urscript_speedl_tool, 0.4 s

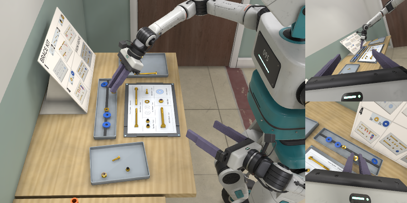R -146 953 1168, -53 81 -25, -43 0 90, 20. L 180 803 784, -68 7 73, 71 33 62, 128. Camera 1017, 2 66 75, 100 -2 0

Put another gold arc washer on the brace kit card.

speedl(in_tool([-0.039, -0.097, -0.052, 0.35, 0.00, -0.50]), a=5) # right
rq_move(255) # right
speedl(in_tool([0.000, 0.000, 0.000, 0.00, 0.00, 0.00]), a=5) # left
rq_move(0) # left
